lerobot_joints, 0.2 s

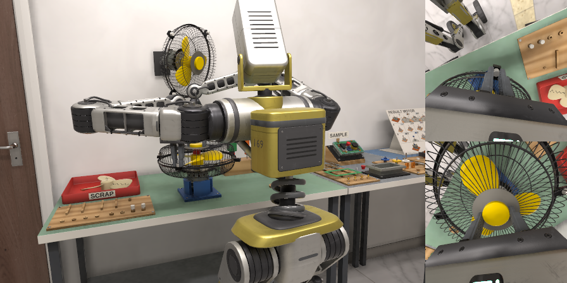R joints 121 -5 -112 77 -54 76 -67, 410 87 212, 1 0 -100, 66 75 1, 54. L joints 99 63 -87 139 101 -94 36, 284 202 171, 0 0 -100, 66 75 0, 12. Torso joints 378. Base. Camera -712 476 407, 91 -37 -16, -38 -92 -4
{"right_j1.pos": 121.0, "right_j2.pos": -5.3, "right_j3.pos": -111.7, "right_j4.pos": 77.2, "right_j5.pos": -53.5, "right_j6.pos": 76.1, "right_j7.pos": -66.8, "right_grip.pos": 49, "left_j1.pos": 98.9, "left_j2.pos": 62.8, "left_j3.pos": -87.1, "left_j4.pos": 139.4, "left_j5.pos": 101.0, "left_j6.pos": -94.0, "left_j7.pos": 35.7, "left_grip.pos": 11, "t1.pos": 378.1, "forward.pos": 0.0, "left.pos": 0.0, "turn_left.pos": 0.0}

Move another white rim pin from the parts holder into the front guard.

{"right_j1.pos": 119.9, "right_j2.pos": -6.0, "right_j3.pos": -112.7, "right_j4.pos": 77.1, "right_j5.pos": -54.0, "right_j6.pos": 75.4, "right_j7.pos": -66.4, "right_grip.pos": 40, "left_j1.pos": 99.2, "left_j2.pos": 62.8, "left_j3.pos": -86.8, "left_j4.pos": 138.9, "left_j5.pos": 101.5, "left_j6.pos": -94.4, "left_j7.pos": 35.2, "left_grip.pos": 24, "t1.pos": 377.9, "forward.pos": -0.1, "left.pos": 0.1, "turn_left.pos": 0.0}
